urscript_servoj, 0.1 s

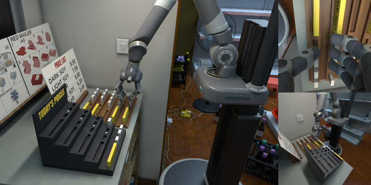R joints 8 23 11 127 -23 25 18, 529 7 958, 17 -2 -98, 97 -14 18, 17, tips 0 -21 176, 30 19 178, 0 19 178, -30 19 178. Torso joints 822. Base. Camera 478 1088 1541, -1 -89 -46, -100 -1 4
servoj([0.1455, 0.4063, 0.1952, 2.2101, -0.3953, 0.4286, 0.3198])
rq_move(227)
set_thumb([0.000, -0.021, 0.176])
set_index([0.030, 0.019, 0.178])
set_middle([0.000, 0.019, 0.178])
set_ring([-0.030, 0.019, 0.178])
set_torso([0.822])
set_base([0.000, 0.000, 0.0000])

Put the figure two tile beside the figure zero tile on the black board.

servoj([0.2429, 0.4085, 0.1985, 2.2451, -0.3805, 0.3863, 0.2377])
set_index([0.030, 0.018, 0.177])
set_ring([-0.030, 0.018, 0.178])
set_base([0.000, 0.000, 0.0001])
